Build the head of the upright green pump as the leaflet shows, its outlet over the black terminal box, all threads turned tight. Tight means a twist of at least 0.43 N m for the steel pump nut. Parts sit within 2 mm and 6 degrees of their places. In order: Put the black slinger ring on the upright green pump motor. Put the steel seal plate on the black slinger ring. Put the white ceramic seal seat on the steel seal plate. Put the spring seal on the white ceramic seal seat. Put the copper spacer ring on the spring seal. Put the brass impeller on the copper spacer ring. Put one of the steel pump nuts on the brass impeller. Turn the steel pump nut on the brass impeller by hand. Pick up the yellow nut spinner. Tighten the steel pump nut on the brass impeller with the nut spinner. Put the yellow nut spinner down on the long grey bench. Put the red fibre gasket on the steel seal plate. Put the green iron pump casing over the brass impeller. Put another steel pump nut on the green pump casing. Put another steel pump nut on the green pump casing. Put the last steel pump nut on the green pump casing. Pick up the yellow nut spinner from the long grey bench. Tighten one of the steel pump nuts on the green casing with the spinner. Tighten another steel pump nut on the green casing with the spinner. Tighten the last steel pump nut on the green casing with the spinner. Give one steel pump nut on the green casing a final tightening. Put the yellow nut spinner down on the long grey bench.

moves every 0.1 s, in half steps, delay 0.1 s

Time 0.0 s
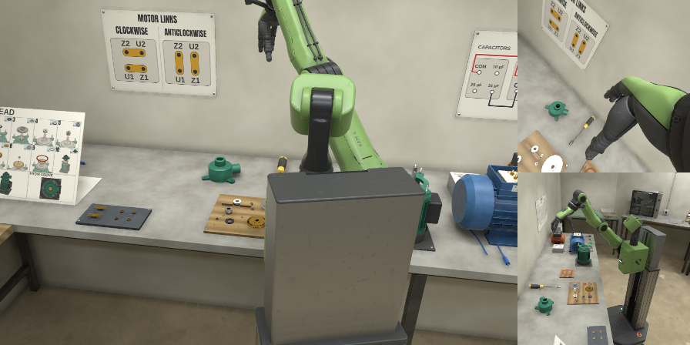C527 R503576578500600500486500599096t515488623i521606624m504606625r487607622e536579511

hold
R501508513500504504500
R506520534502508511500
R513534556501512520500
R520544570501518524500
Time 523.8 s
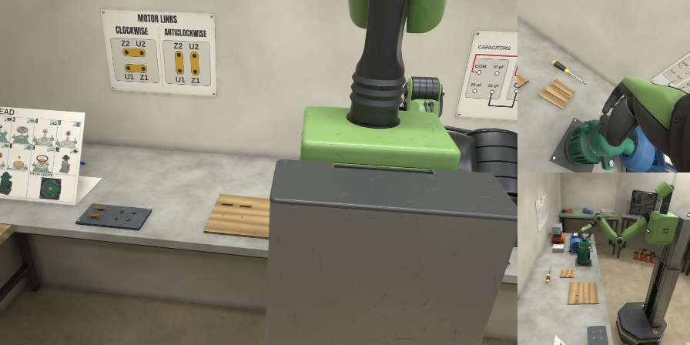C527 R593628528500600500515500599018t517537607i518557609m505584617r487584611e587629451

Rm500505501r500502501
Rm500505501r500505500
Rm501505501r499505500
Rm500505500r499505500
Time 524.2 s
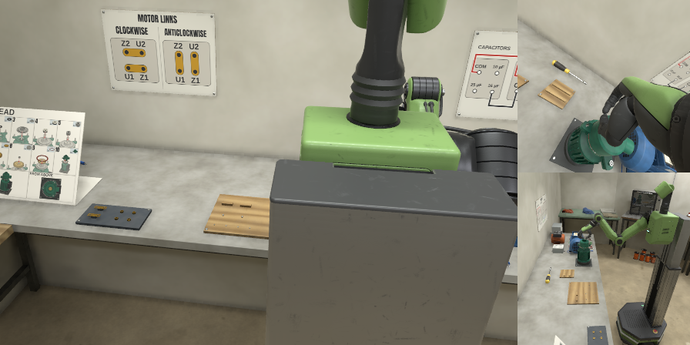C527 R593628528500600500515500599020t517537607i518557609m504587618r487585612e587629451

Rm500505500r499505500
Rm500505500r500505500
Rm500505500r500505500
Rm500505500r500505500
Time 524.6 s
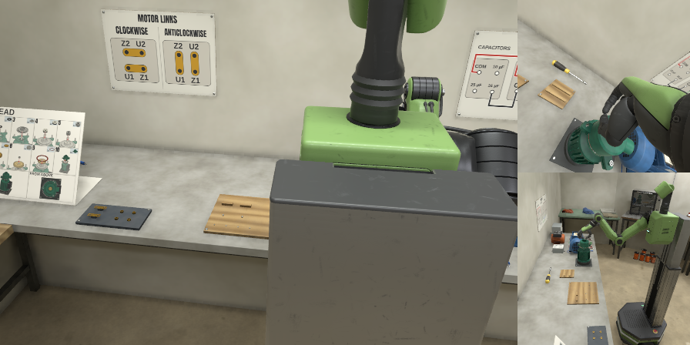C527 R593628528500600500515500599023t517538607i518557609m504593619r486592612e587629451

hold
hold
Rm500498502r501498502
Rm500505500r501499501
Rr499505499
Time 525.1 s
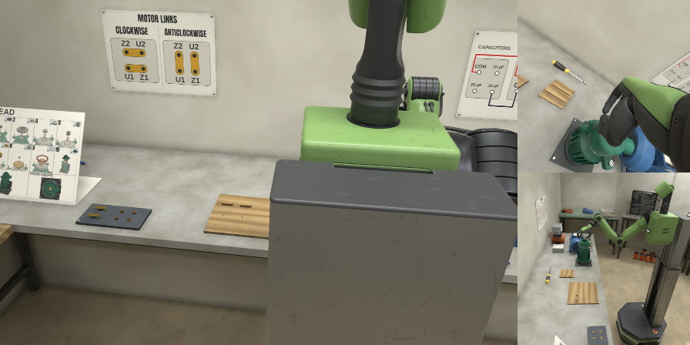C527 R593628528500600500515500599025t517538607i518557609m505597620r487595613e587629451

Rm500505500r499505500
Rm500505499r499505499
Rm500505499r499505499
Rm500505499r499505499
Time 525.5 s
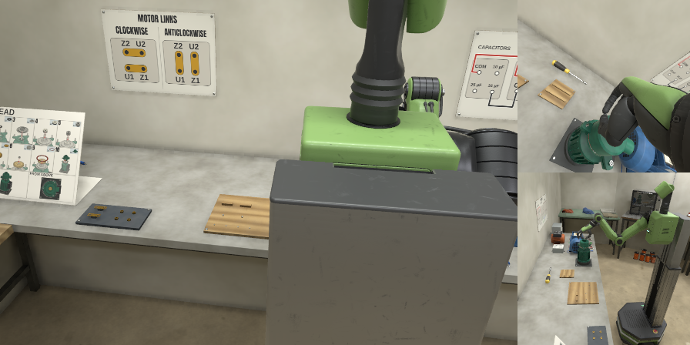C527 R593628528500600500515500599028t517538607i518557609m504605619r486601613e587629451

Rm500505499r500505499
Rm500505499r500505499
hold
hold
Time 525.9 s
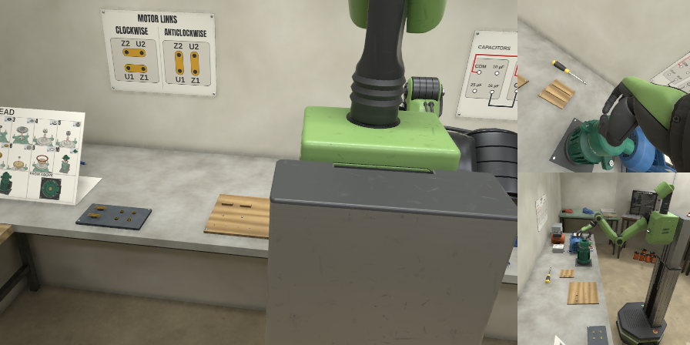C527 R593628528500600500515500599032t517538607i518557609m504611618r485608611e587629451

R497508501
R497516503
R493526506499500502500
R495532507500502504500
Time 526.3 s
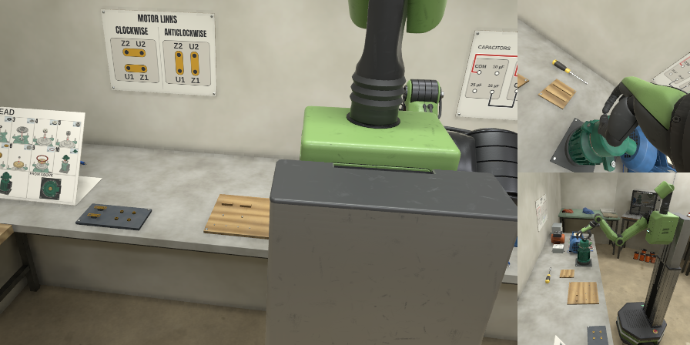C527 R592630528500600500515500599032t517538607i518557609m504612617r485609611e587630450

R496536505500504504500
R499538504500504504500
R501538503501504503500
R502538501
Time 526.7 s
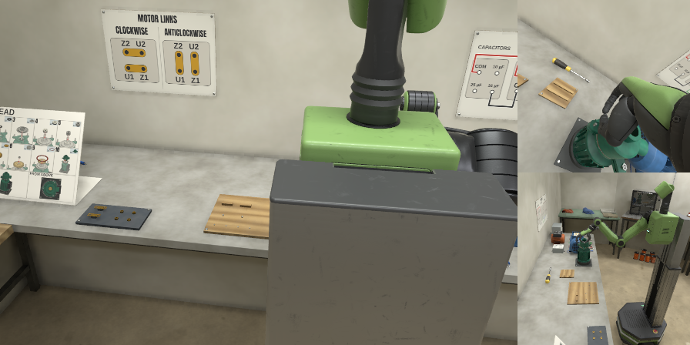C527 R592638530497600500518500598032t517538607i518557609m504612617r485609611e586633448

R503532499
R503528499
R503522499
R500518500
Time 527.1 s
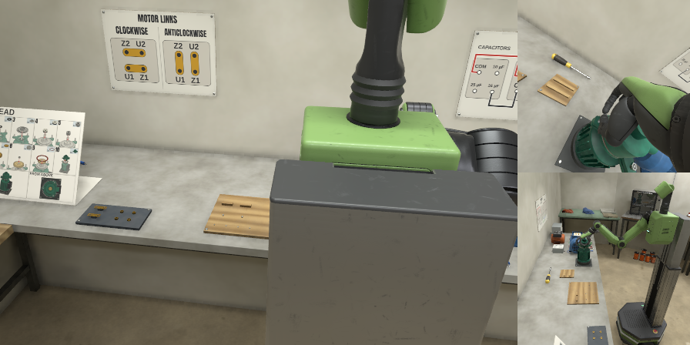C527 R592645529497600501518500598032t517538607i518557609m504612617r485609611e586636444

R500510500
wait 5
R500498500
hold
hold
hold
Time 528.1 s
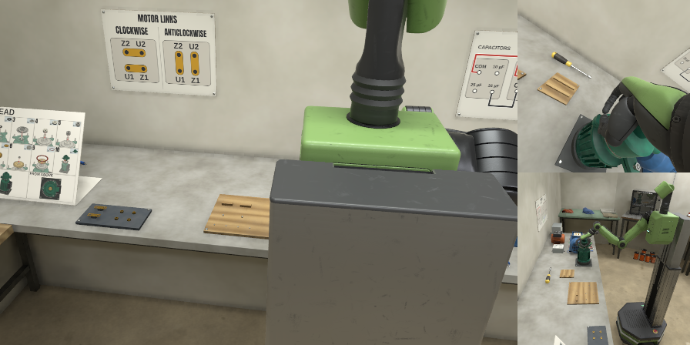C527 R592646529497600501518500598032t517538607i518557609m504612617r485609611e586637444

R500502500
R500504500
R500506500
R500506500
hold
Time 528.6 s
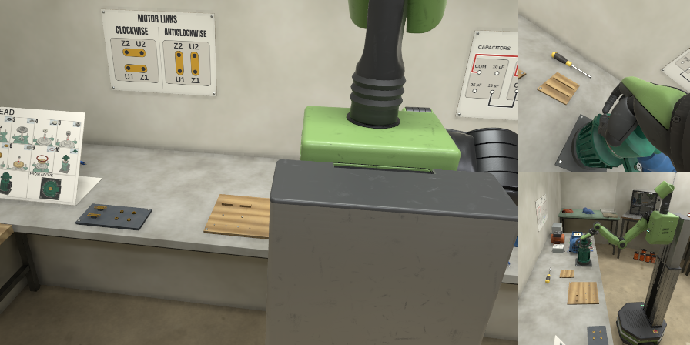C527 R592647530497600501518500598032t517538607i518557609m504612617r485609611e586637443

R500504500
R500504500
R500504500500502500500
R500504500
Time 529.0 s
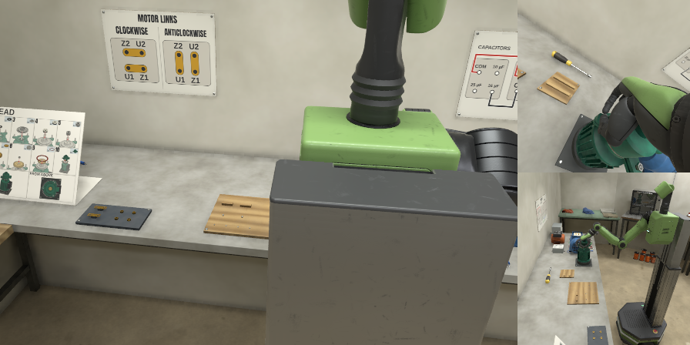C527 R592648530497600501519500598032t517538607i518557609m504612617r485609611e586637443

hold
R500502500
R500502500500500500500
hold
hold
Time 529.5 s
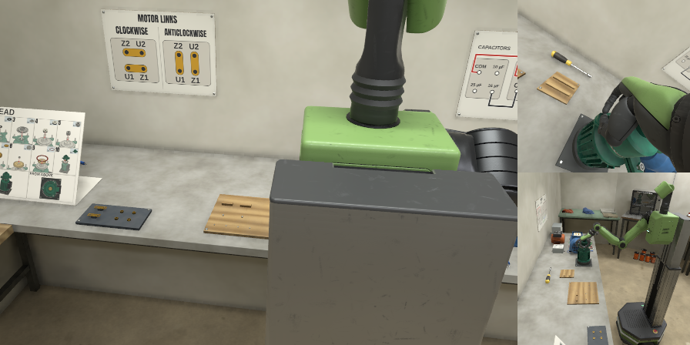C527 R592648530497600501519500598032t517538607i518557609m504612617r485609611e586637443

R500500500
Rt500501500i499504502m500505499r499505499
Ri500502499
Ri499504502m500505499r500504499
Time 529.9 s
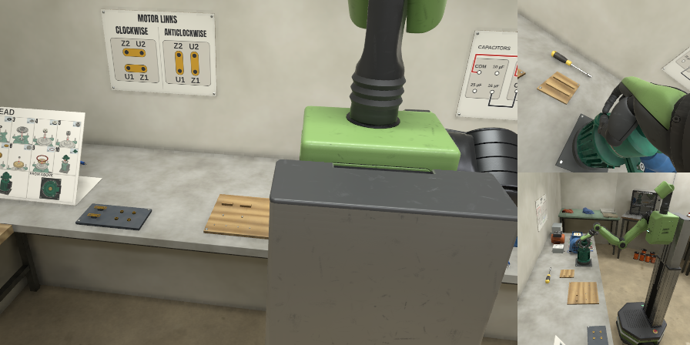C527 R592648530497600501519500598033t517538607i518558610m504613617r485610611e586637443

Rt500499500i500504502m500505498r500503499
Ri500504502m500505498
Ri500504502m500504499r500502500
R500500500i500504502r500502500
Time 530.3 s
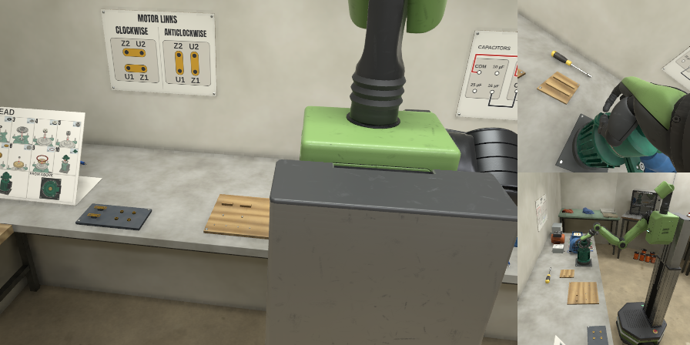C527 R592648530497600501519500598039t517537607i518563612m504620615r485615610e586637443

Ri501504502m500502500
Ri501504502m500502500r500502500
Ri501500501m500502500
Ri501498501m500502500r500502500
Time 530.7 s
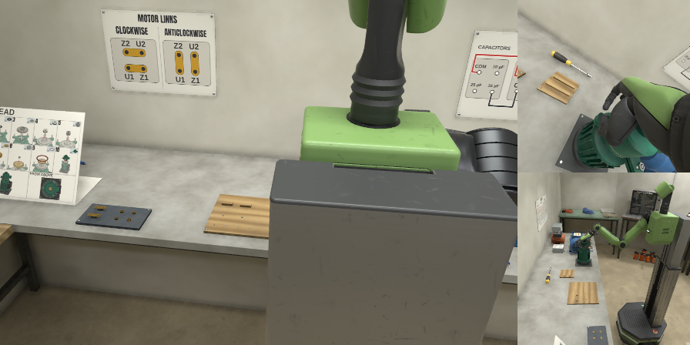C527 R592648530497600501519500598044t517537607i519568615m504624615r485618610e586637443

Rm500502500r500502500
Ri501498501m500502500
Ri501501503m500506499r499505499
R499500497i501502503m500506499r499505499
R500498496i501503503m500506499r500505499
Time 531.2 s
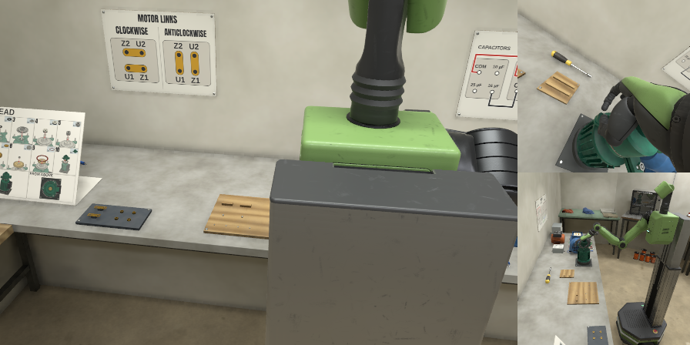C527 R592648530497600501519500598045t517537607i520566616m504628615r484621609e586637443

R497494497i501503503m500506498r500505499
R497490497i500503503m500506498r500505498
R496478499500498500500i500504503m500506498r500505498
R496468500i500504502m500505498r500505498
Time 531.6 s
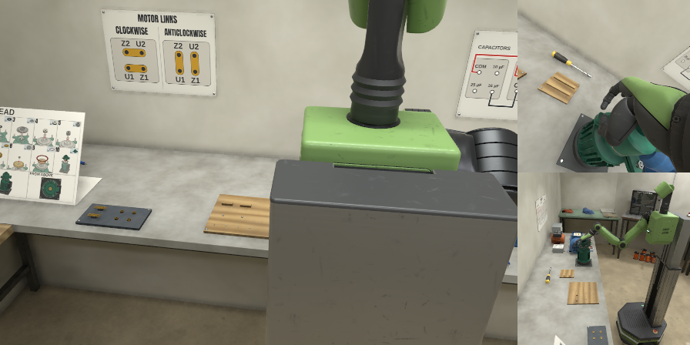C527 R592647529496600501519500598051t517537607i521570621m504636612r484628608e585637443

R495454502i500505502m500505498r499505498
R495448502500498500500i500505502m500505497r499505498
R496446500i500504502m500505497r499505497
R497454501t500501500i500504502m500505497r500505497
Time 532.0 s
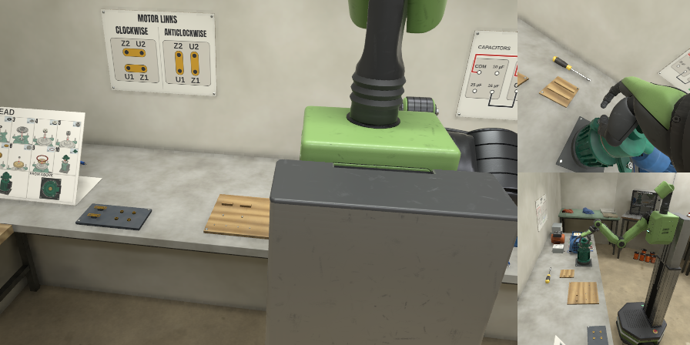C527 R591639529497600501518500598058t517537607i521576624m504644609r483635605e585634446

R497470501m500504497r500505496
Rm500504496r500505496
Rm500505496r499504496
Rm500503497
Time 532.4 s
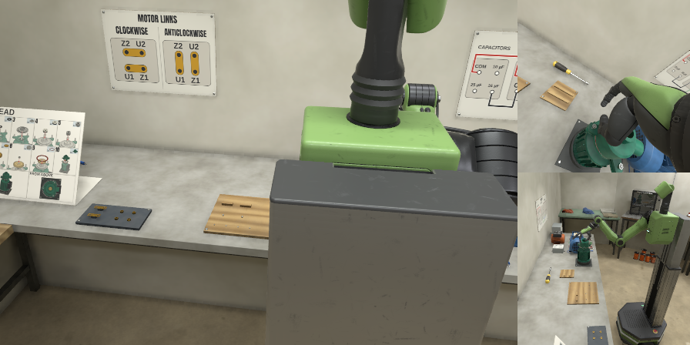C527 R591632529496600501517500599062t517538607i521580626m504649605r483642600e585631449

Rm500502499
hold
hold
R500502500
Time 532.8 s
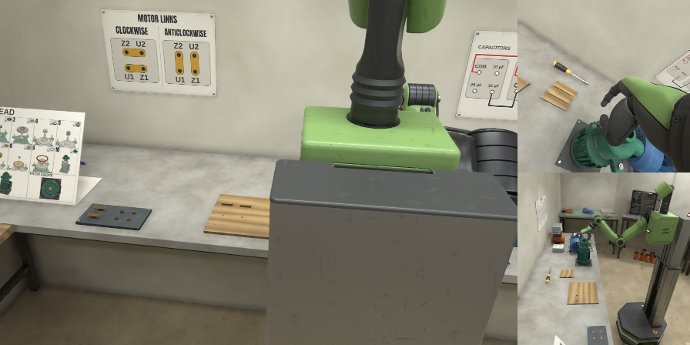C527 R591632529496600501517500599064t517538607i521580626m504654602r482644598e585631449

hold
hold
hold
R516484498506500496500
R533470498514502490500
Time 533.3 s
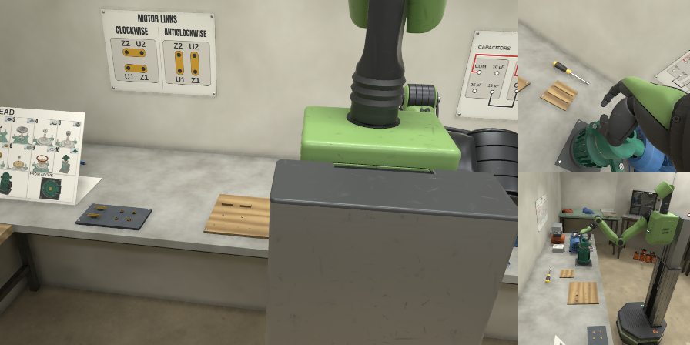C527 R591632529496600501517500599064t517538607i521580626m504653602r482644598e585631449

R547464494522502487500
R552468492525502484500
R553468490527502480500
R550466487527502480500
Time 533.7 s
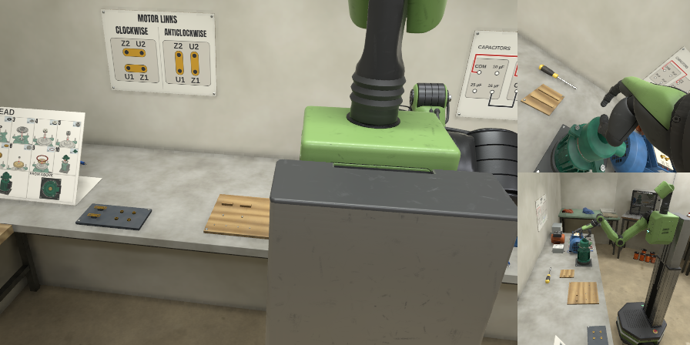C527 R601625529507598517518482597064t517538607i521580626m504653602r482644598e592634445

R544462485527500480500
R541460482526500478500
R538460480526498478500
R532458478526498478500
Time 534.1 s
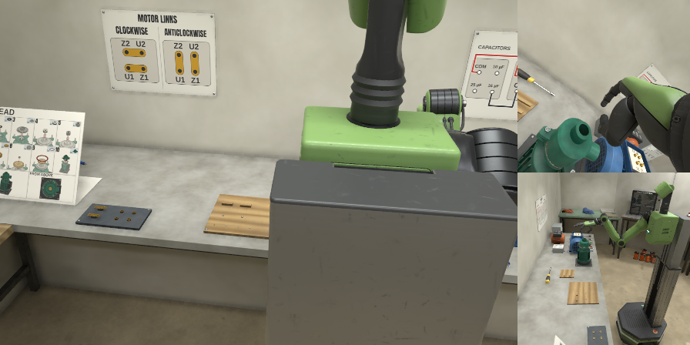C527 R610618527520592533515464592064t517538607i521580626m504653602r482644597e598637440

R527454474524498477500
R523454473522498476500
R517454472522496476500
R510456474521496478500
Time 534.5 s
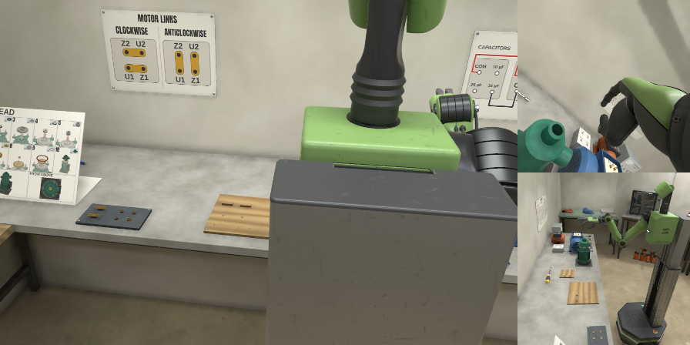C527 R616608522533580549506446584064t517538607i521580626m504653602r482644597e604640434

R505472482514498486500
hold
hold
hold
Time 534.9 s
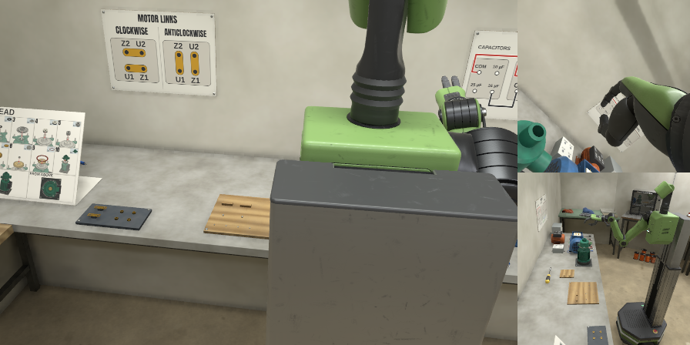C527 R618602519540571558498438578064t517538607i521580626m504653602r482644597e608641429

R500500500
Rm500500499
R500500500500500500500t499496505i499504501m500492507r500499502
Rt499482514i498512501m499457523r501479516
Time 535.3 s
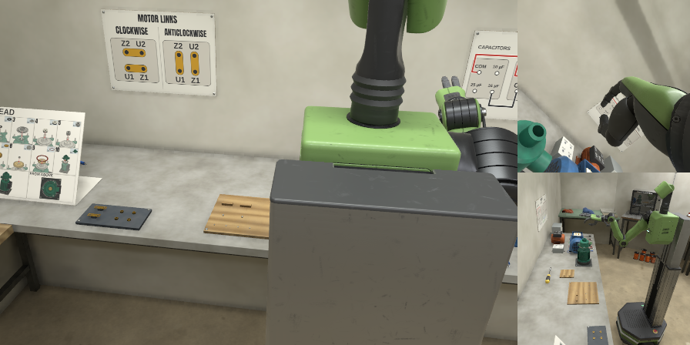C527 R618602519540571558498438578064t517538608i521580626m504653603r482644598e608641429

Rt498467517i496516500m500411509r504426518
Rt500462510i496520497m502406470r507402483
Rt500469501i497513497m503439453r507425454
Ri498507498r504470453
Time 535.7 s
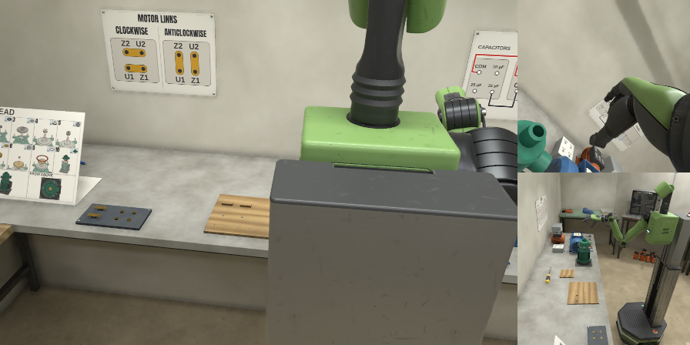C527 R618602519540571558498438578061t515501626i517601625m505552599r488553602e608641429

Rt500491498
Rm500499494r500500492
hold
Rm500500497 B500500504
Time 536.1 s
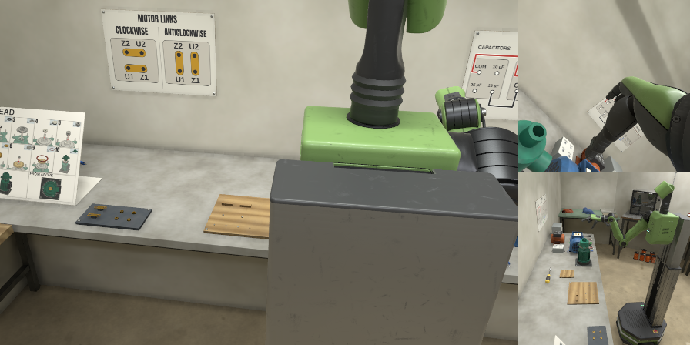C527 R618602519540571558498438578071t516488623i515605624m506543576r490540567e608641429

B500500512
B500500523
R497500501 B500500534
B500500543
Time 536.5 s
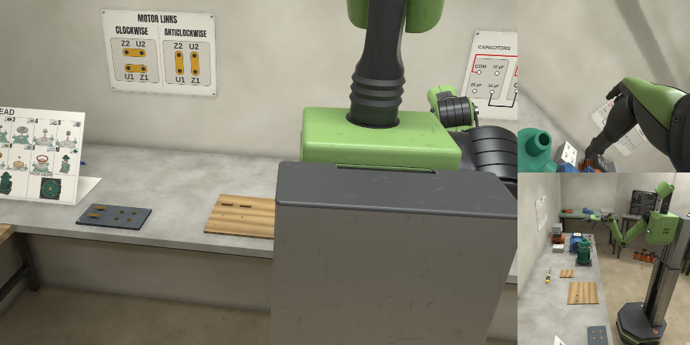C527 R610602523537571560493438578072t515488623i515605624m506543575r490540566e605641434

R497498501 B500500552
B500500559
R497500501 B500500566
B500500572
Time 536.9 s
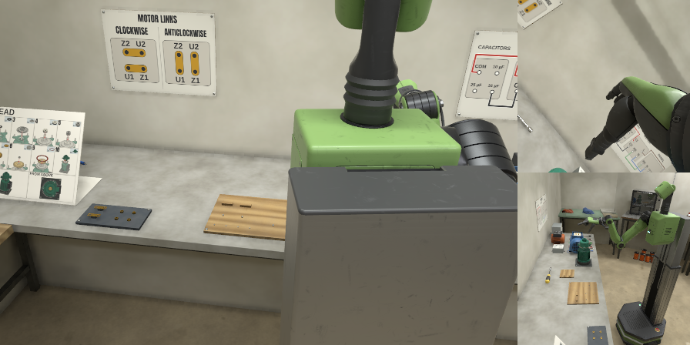C527 R587602533528571564482438576072t515488623i515605624m506543575r490540566e597641442

R497500501500500500500 B500500577
B500500580
B500500583
B500500584
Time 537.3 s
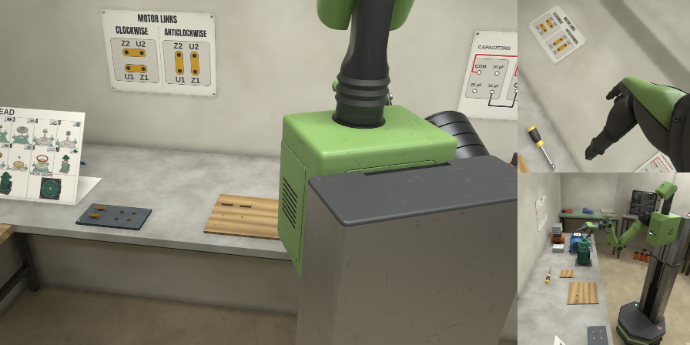C527 R550602541512571569466438570072t515488623i515605624m506543575r490540566e580641454

B500500585
B500500583
B500500580
B500500576
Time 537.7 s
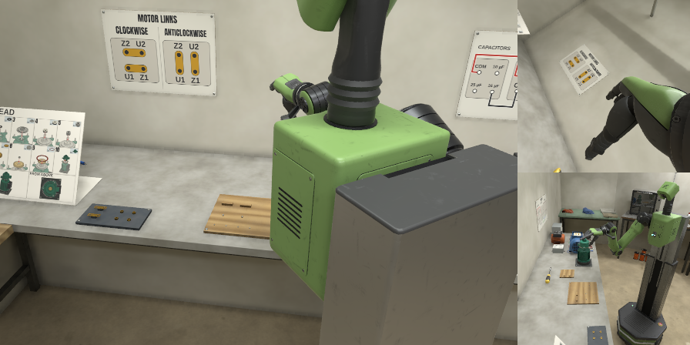C527 R509602540495571570450438560072t515488623i515605624m506543575r490540566e560641463

B500500572
B500500565
R501500498 B500500558
B500500550
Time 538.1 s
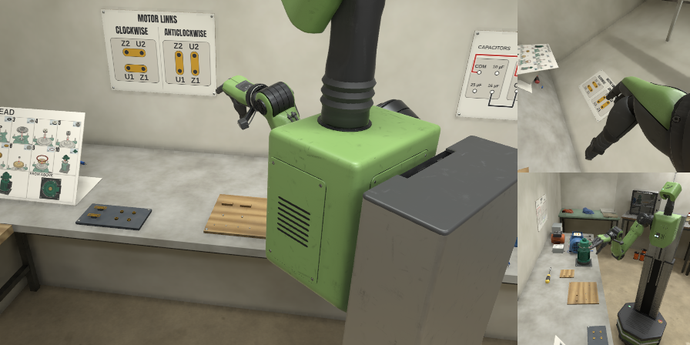C527 R477602532481571568439438549072t515488623i515605624m506543575r490540566e540641467

B500500541
R502500501 B500500532
B500500522
B500500512
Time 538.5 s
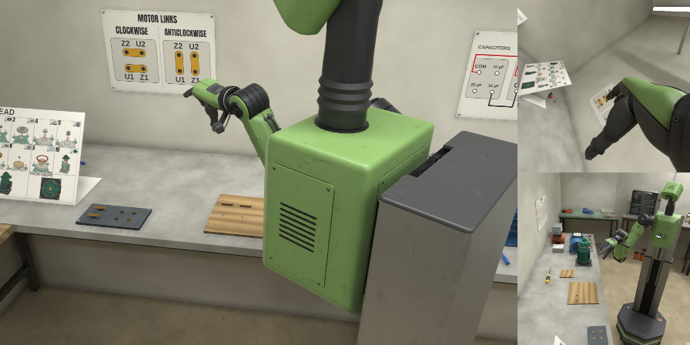C527 R459602524474571565433438541072t515488623i515605624m506543575r490540566e529641467

R503500499 B502500503
B507500500
B514500499
B523500499
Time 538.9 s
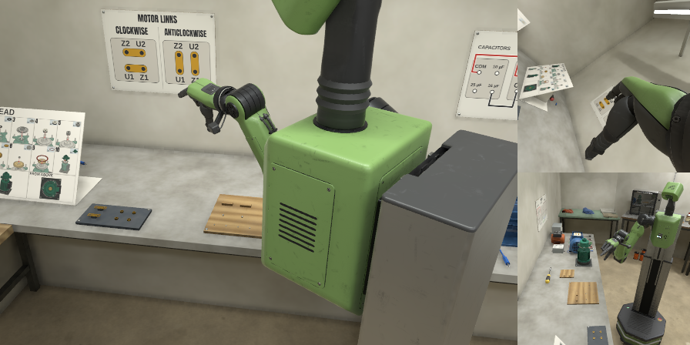C527 R457601524473571565433438541072t515488623i515605624m506543575r490540566e527641467

B531500499
B538500500
R497502503 B544500500
B551500500
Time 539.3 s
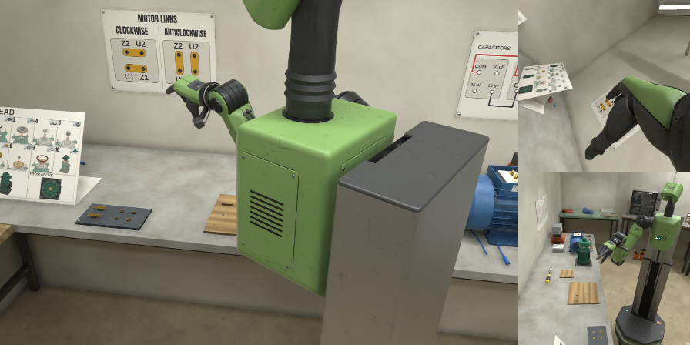C527 R446602533473571565433438541072t515488623i515605624m506543575r490540566e518641475

B557500499
B561500499
B566500499
B569500500
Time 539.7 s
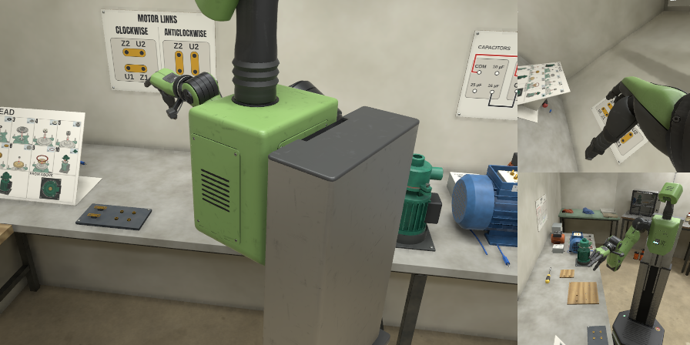C527 R428602549473571565433438541072t515488623i515605624m506543575r490540566e500641490

B572500500
B573500499
B574500499
B575500499
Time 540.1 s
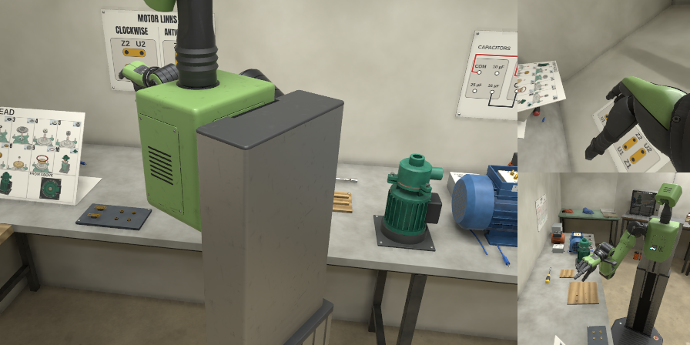C527 R405602568474571565433438541072t515488623i515605624m506543575r490540566e477641509

B574500499
B572500499
B569500500
B566500500
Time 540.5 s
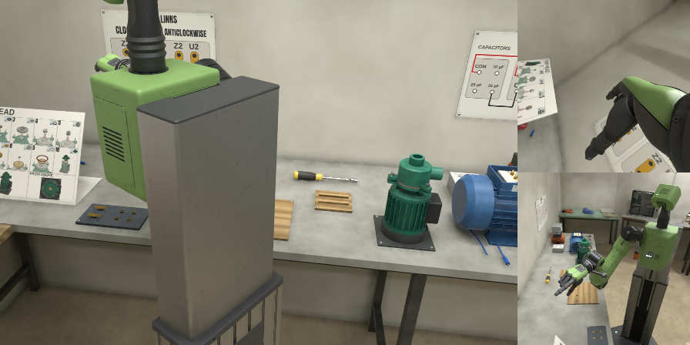C527 R381602588474571565433438541072t515488623i515605624m506543575r490540566e454641528

B562500500
B557500499
B551500499
B545500499
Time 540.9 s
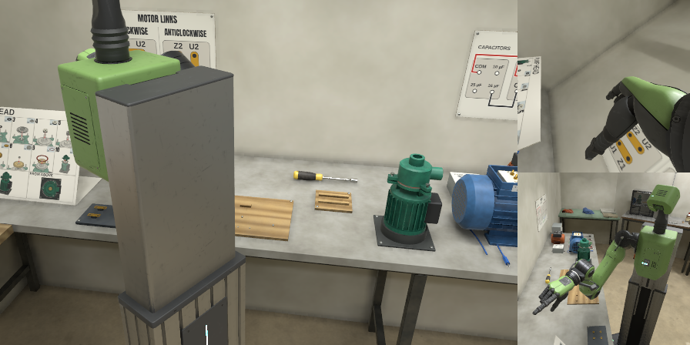C527 R362602604474571565433438541072t515488623i515605624m506543575r490540566e433641545

B538500500
B531500500
B523500500
B516500500
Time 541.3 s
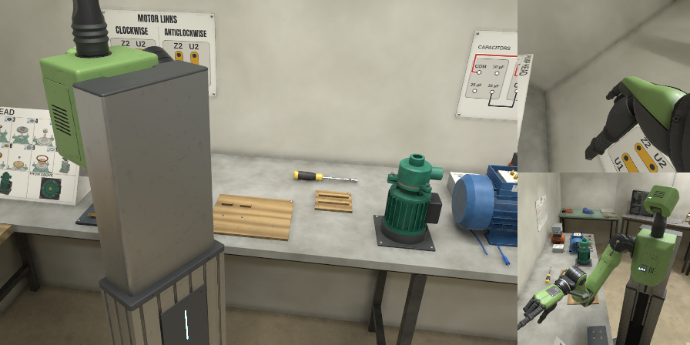C527 R350602614474571565433438541072t515488623i515605624m506543575r490540566e421641556

hold
B502500497
B500500491
B500500481
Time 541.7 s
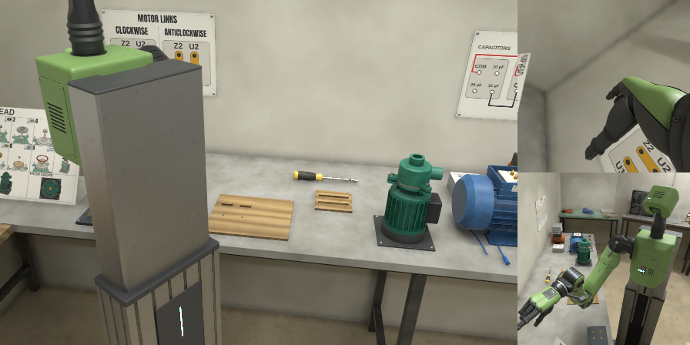C527 R349602616474571565434438542072t515488623i515605624m506543575r490540566e418641558

B500500472
R501500503500500500500 B500500463
B500500456
B500500448
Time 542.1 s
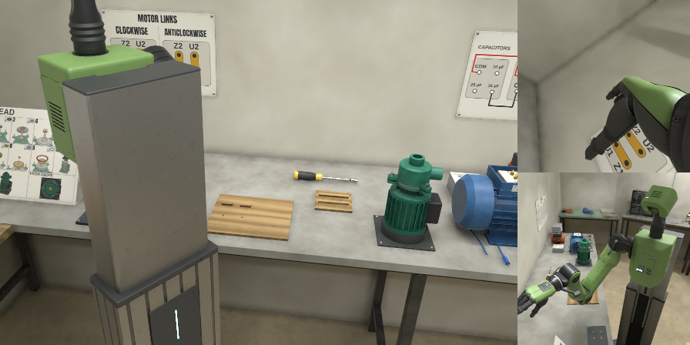C527 R362602622480571567437438547072t515488623i515605624m506543575r490540566e425641559

R503500499 B500500441
B500500434
R502500501 B500500429
R502498501500500500500 B500500424
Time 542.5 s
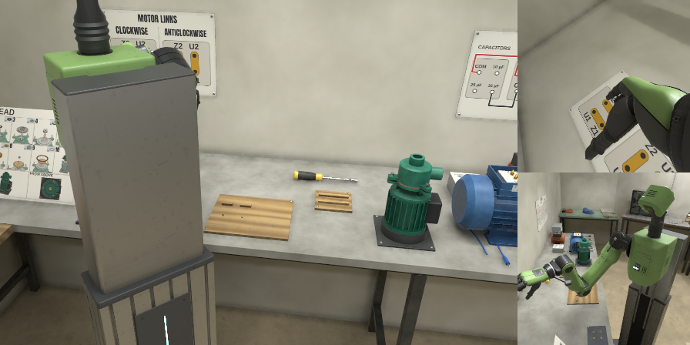C527 R391602630492571570447438558072t515488623i515605624m506543575r490540566e440641557

B500500420
R501500498 B500500417
B500500416
B500500415
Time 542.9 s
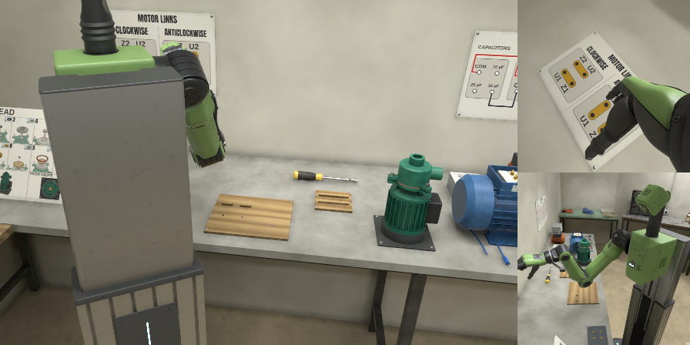C527 R431602633509571570462438568072t515488623i515605624m506543575r490540566e461641551

B500500414
B500500415
B500500417
B500500420
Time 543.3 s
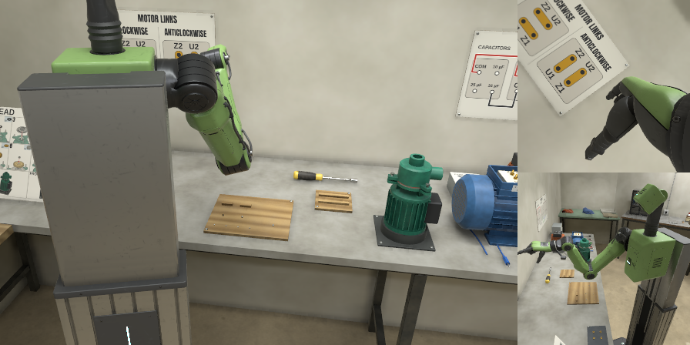C527 R471602626526571565480438576072t515488623i515605624m506543575r490540566e481641539

B500500424
B500500428
B500500434
B500500440
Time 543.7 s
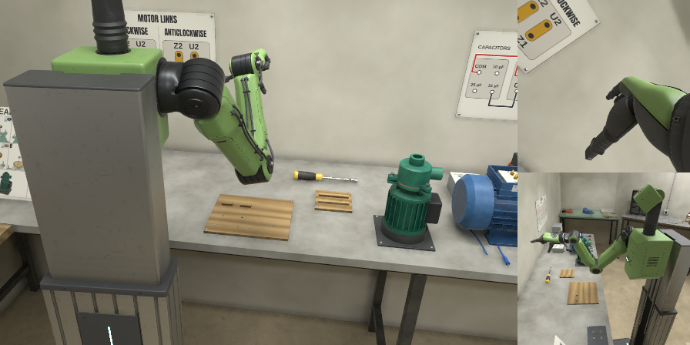C527 R505602612539571558497438578072t515488623i515605624m506543575r490540566e495641524

B500500448
R499500502 B500500455
B500500463
R497498501 B500500472
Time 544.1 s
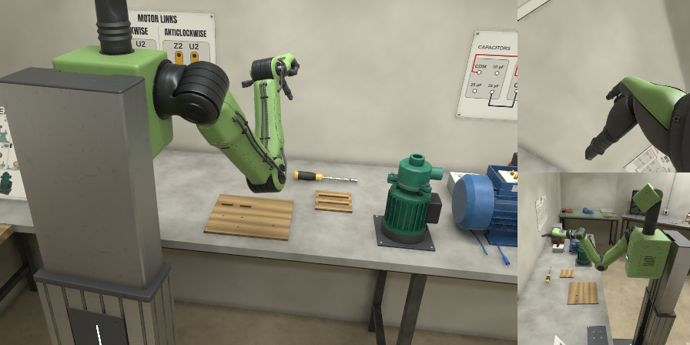C527 R526602598547571552508438578072t515488623i515605624m506543575r490540566e504641512

B500500481
B500500490
R499500502
hold
